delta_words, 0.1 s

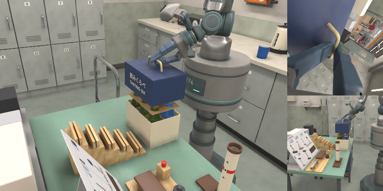R 46 291 856, -83 55 -8, -51 -81 -28, 7. Base. Camera 628, 1 46 89, 100 -3 0

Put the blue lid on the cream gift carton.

R down 27 tipaway 0 close 7 B500500500
